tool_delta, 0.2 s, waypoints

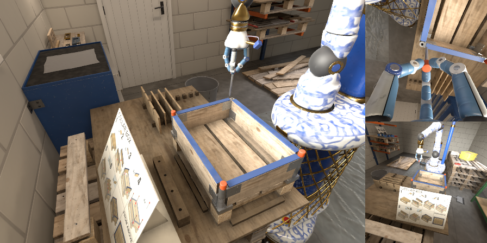R 190 344 788, -1 100 -1, -99 -1 -13, 13, tips 0 -13 146, 13 7 147, -14 8 146. Base. Camera 823, -3 60 80, 100 4 0

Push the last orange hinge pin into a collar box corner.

R494490504501500500487t500508496i489494493m512494493 B500500500
